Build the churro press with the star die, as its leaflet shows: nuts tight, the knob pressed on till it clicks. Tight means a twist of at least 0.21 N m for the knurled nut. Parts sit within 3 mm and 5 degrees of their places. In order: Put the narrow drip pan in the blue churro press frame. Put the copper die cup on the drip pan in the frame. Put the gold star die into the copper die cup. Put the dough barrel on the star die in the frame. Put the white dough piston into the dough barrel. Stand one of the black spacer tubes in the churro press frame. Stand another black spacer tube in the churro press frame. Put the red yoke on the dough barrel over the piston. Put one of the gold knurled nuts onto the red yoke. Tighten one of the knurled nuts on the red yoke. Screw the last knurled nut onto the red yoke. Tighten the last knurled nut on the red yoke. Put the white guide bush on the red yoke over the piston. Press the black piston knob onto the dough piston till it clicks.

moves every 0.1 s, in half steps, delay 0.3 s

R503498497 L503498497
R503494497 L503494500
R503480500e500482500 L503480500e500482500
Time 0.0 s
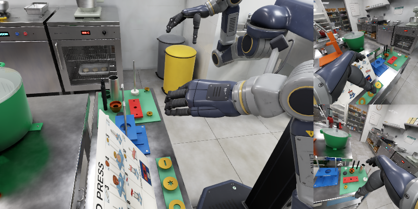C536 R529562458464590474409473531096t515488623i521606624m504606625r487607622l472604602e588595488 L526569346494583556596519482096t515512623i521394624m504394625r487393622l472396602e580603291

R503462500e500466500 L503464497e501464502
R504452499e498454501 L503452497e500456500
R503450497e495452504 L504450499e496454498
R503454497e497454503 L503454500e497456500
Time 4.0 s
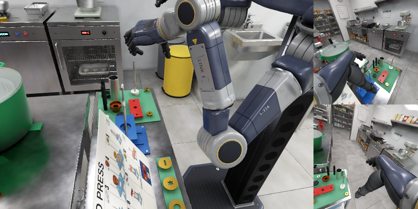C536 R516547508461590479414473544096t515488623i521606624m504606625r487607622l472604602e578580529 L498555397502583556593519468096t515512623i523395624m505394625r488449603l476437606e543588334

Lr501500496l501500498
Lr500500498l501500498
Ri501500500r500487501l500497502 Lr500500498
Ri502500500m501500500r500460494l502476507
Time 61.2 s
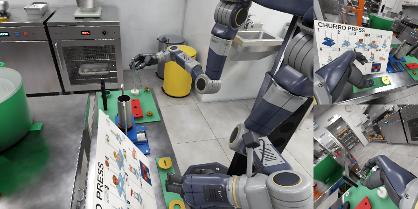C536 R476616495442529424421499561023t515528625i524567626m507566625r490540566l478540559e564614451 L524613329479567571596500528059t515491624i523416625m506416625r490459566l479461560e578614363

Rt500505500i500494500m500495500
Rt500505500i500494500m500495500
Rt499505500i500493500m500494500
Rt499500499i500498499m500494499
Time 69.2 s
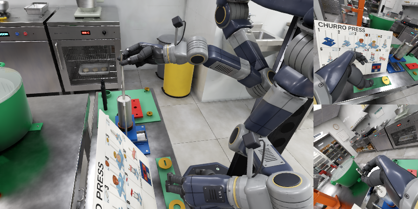C536 R476570403416529454452498588004t515536625i524555626m507555625r490543556l478541551e602590413 L524613329479567572596500528059t515491624i523416625m506416625r490459566l479461560e577615363

R503556503e505526533
R503558503
R501554502e486546554
R501546502e468558570
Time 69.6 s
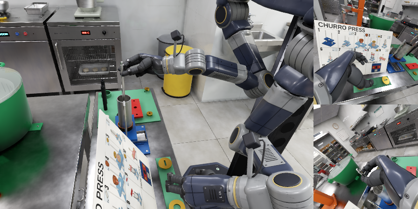C536 R476581403416529454452498588004t515536625i524555626m507555625r490543556l478541551e603596420 L524613329479567572596500528059t515491624i523416625m506416625r490459566l479461560e578614363

R503538503e463552568
R503530503e472536553
R501522502e479522537
R501510502e489510518
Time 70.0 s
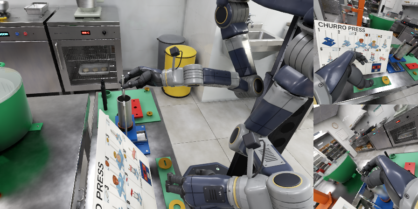C536 R476592403416529455452498588004t515536625i524555626m507555625r490543556l478541551e598607434 L524613329479567572596500528059t515491624i523416625m506416625r490459566l479461560e578615363

R503502503
hold
hold
Rt502515495i498491497m499494498
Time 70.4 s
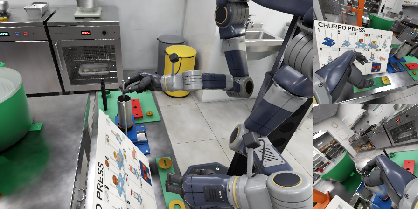C536 R476595403416529454452498588004t516536625i524555626m507555625r490543556l478541551e595610439 L524613329479567572596500528059t515491624i523416625m506416625r490459566l479461560e578615363

Rt501505498i499497499m500498499
Rt500499500i500501500m500501500e491506508
Rt500498500i500502500m500502500
Rt500497500i500503500m500503500
Rt500496500i500504500m500504500
Rt499489500i499513500m500511500r500498503l500499502
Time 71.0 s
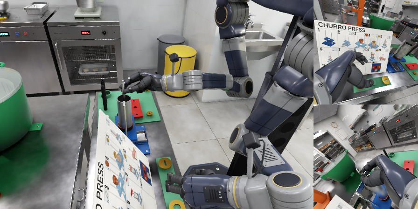C536 R476595403416529454452498588006t516535625i524556626m507556625r490543556l478541551e595610440 L524613329479567572596500528059t515491624i523416625m506416625r490459566l479461560e578615363

Rt499488500i499514499m499514500r500499503l500498505
Rt499491500m499511500r500498507l500499504
Rr500499503
Ri500501500r500500502l501500502
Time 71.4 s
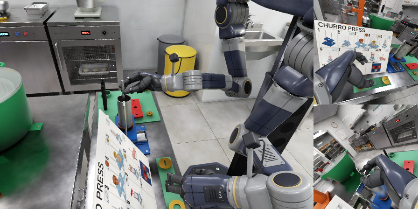C536 R476595403416529454452498588022t515527625i524565626m507564625r490542557l478541552e594611440 L524613329479567572596500528059t515491624i523416625m506416625r490459566l479461560e577615363

Rr500500502
Rl500500502
Rl500500502e494502505
Rr500500502
R503498503e489506512
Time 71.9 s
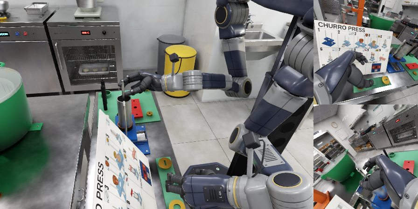C536 R476595403416529454452498588036t515521625i524572625m506572625r490541563l479540557e594610440 L524613329479567572596500528059t515491624i523416625m506416625r490459566l479461560e578615363

R505496506r500500502l501500501e486510517
R511488519r500499501e485514531
R517478533502500499500r500499501l500499501e479516549
R516470547509494492500e469516556
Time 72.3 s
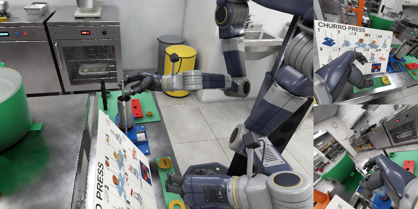C536 R477595403416529454452498588036t515521625i524572625m506572625r490541565l478540558e593611442 L524613329479567572596500528059t515491624i523416625m506416625r490459566l479461560e578614363

R505466559517486486500e467514547
R488470566523482483500e472508519
R473476567526480481500e481498477
R462482567526480481500
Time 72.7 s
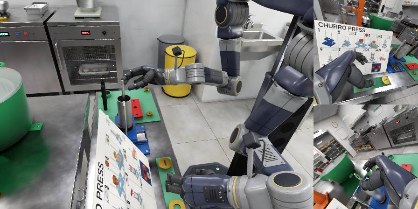C536 R479590411419535453449496586036t515521625i524572625m506572625r490540566l478539560e586615454 L524613329479567572596500528059t515491624i523416625m506416625r490459566l479461560e578615363

R457490566526480481500
R452498564526480481500
R451502563525480484500
R448510563525480484500
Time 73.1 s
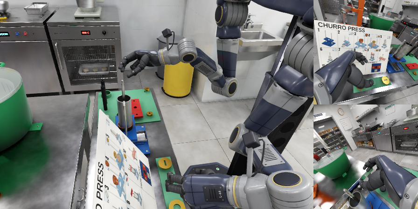C536 R473586425433555450436490576036t515521625i524572625m506572625r490540566l478539560e580613443 L524613329479567571596500528059t515491624i523416625m506416625r490459566l479461560e578615363

R447516561526482481500
R450522559526482481500
R452526554527480482500
R452532552525480484500
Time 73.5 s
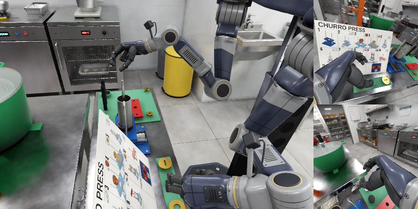C536 R462588439449572453423487562036t515521625i524572625m506572625r490540566l478539560e562607431 L524613329479567572596500528059t515491624i523416625m506416625r490459566l479461560e578615363

R452540549525480484500
R454548542526482481500
R459552535524482482500
R468554524524482485500
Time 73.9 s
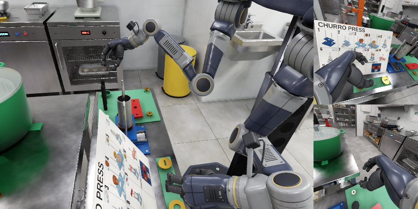C536 R451596451467587462413488547036t515521625i524572625m506572625r490540566l478539560e545601432 L524613329479567572596500528059t515491624i523416625m506416625r490459566l479461560e578615363

R478552514521486487500
R487542503515490490500
R496528498510492494500
R500514497506496498500
